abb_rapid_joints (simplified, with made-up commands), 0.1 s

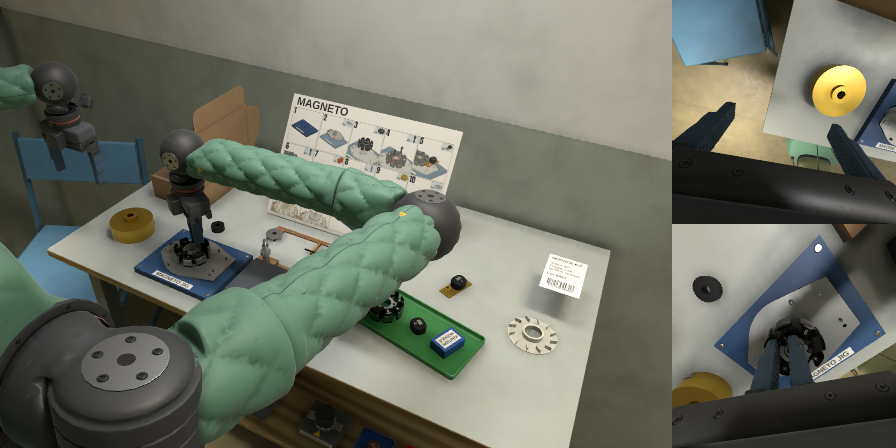R joints 82 18 -89 110 -99 91 -55, 614 134 67, 0 0 -100, -53 -84 0, 12. L joints 92 78 -90 124 91 -91 46, 603 436 150, 0 0 -100, 0 -100 0, 110. Torso joints 602. Base. Camera -133 -546 818, 73 34 -59, 43 -90 2
T_ROB_R: MoveAbsJ [81.9,17.6,-89.4,110.5,-98.6,90.7,-54.9], v10, fine, tool0;
T_ROB_R: g_MoveTo 12.2;
T_ROB_L: MoveAbsJ [91.5,78.0,-90.0,123.8,90.7,-91.0,45.9], v10, fine, tool0;
T_ROB_L: g_MoveTo 110.0;
Set_torso [601.8];
Set_base [0.0,0.0,0.0];

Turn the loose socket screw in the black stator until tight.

T_ROB_R: MoveAbsJ [82.9,17.6,-90.5,110.4,-97.8,89.6,-81.2], v50, fine, tool0;
